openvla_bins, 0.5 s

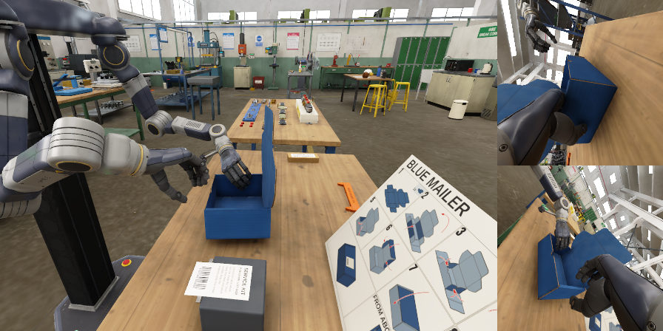R -134 54 558, 43 76 49, 41 -65 64, 35, tips 15 22 124, 21 72 125, 5 72 125, -13 72 122, -27 74 109. L -22 72 865, 59 81 2, 14 -13 98, 3, tips 13 -36 123, 19 -55 125, 4 -55 125, -12 -56 121, -29 -58 110. Base. Camera 1262, 0 -91 -41

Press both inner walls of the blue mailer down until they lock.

127 128 128 128 128 128 92 128 128 128 128 128 128 128 128 128 128 128 128 128 128 128 128 135 132 125 128 128 0 128 128 128 128 128 128 128 128 128 128 128 128 128 127 128 128 128 128
